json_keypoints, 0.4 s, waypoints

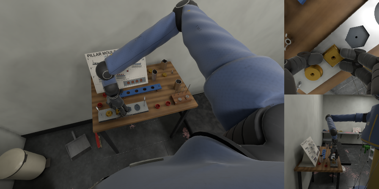R 574 -38 26, 1 1 -100, -80 -60 -2, 33, tips 0 -29 159, 15 26 160, -15 27 160. Head -22 53. Camera 126 -33 783, 55 -22 -81, -38 -92 0
{"arm": {"points": [572.7, -38.5, 146.5, 595.6, -21.7, 26.9, 553.0, -53.7, 26.1], "thumb": [0.0, -29.1, 159.1], "index": [15.2, 26.3, 160.1], "middle": [-15.2, 27.1, 160.4]}, "head": [-0.390, 0.932]}

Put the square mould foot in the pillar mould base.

{"arm": {"points": [572.6, -38.6, 151.3, 599.1, -19.1, 31.8, 549.5, -56.2, 30.9], "thumb": [0.0, -34.5, 159.5], "index": [15.2, 31.4, 160.2], "middle": [-15.2, 32.2, 160.5]}}
